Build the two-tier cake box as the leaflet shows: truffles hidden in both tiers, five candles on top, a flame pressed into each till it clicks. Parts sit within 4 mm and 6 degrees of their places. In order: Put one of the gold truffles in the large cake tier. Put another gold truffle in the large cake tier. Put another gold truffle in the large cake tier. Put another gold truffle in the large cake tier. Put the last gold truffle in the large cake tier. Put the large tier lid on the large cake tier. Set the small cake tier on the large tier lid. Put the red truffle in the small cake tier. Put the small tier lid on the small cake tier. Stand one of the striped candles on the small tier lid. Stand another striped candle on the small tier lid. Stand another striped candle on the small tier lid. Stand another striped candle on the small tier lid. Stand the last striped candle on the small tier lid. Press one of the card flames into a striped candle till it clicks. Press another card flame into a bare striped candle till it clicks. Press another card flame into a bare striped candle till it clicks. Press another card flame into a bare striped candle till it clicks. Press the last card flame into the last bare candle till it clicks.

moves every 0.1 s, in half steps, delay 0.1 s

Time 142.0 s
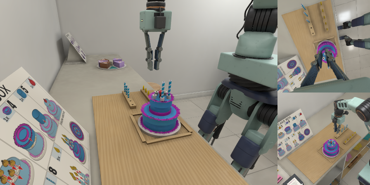C523 R514540406502600499595499531014e585421395

R438548579
R437548582
R439548581
R443550576
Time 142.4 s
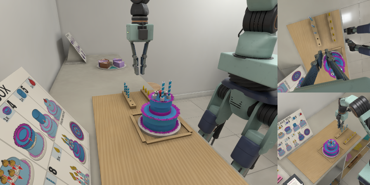C523 R500550424502600499595499530014e567431399

R447560570
R459572554
R478582527
R492580507e468546499
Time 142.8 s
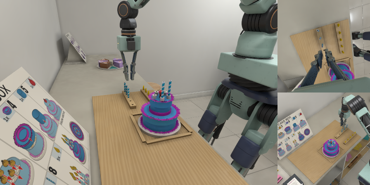C523 R489564439502600499595499530014e552443407

R499560498
R501538497
R502518499501500502500
hold
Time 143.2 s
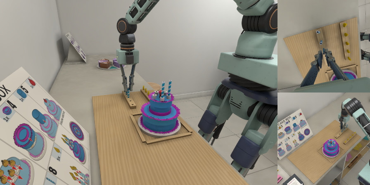C523 R488578440501600499595499530014e547452407

hold
R500498500
hold
R500500500500500500493
hold
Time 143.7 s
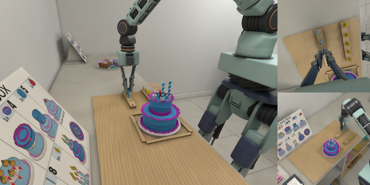C523 R488578439501600500595500531014e547451407

hold
hold
R500498500
R500472500
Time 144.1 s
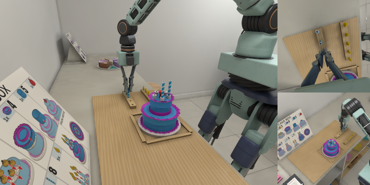C523 R488578439501600499595500531007e547451407

R500440500
R509418486
R517412468
R528424442
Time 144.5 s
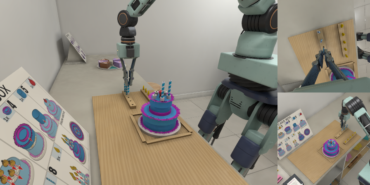C523 R489567439500600499595500530007e551445406

R541442421
R548456408
R548458408
R547458406
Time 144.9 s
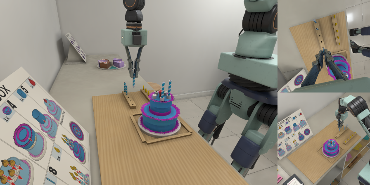C523 R497553423500600500595500531007e565433398

R546458409e565470465
R546456409
R546458409
R546466412
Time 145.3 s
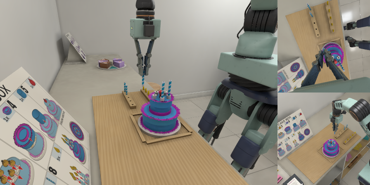C523 R507544403500600500595500531007e580426391

R544480417
R530506445
R514530475
R502530495
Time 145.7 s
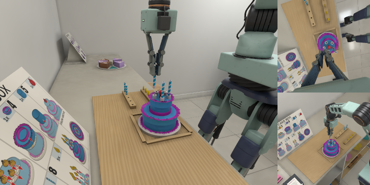C523 R516540386500600500595500531007e590422388

hold
hold
hold
hold
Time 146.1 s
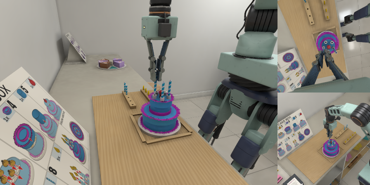C523 R516543385501600500595499531007e588424386

R500504500
R500506500
R500508500
R500510500
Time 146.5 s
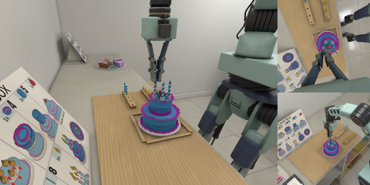C523 R516544385501600500595499531007e588424386

R500512500
R500512500
R500512500
R500510500
